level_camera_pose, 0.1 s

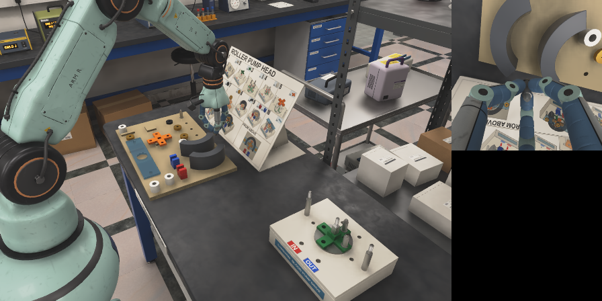R -49 576 946, 0 100 1, -24 -1 97, 6, tips 0 -10 146, 10 5 146, -10 6 146. Base. Camera 691, -2 58 82, 100 3 0
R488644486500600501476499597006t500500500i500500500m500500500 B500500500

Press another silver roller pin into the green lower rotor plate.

R494643475500600500468500595000t500512494i484492490m515491490
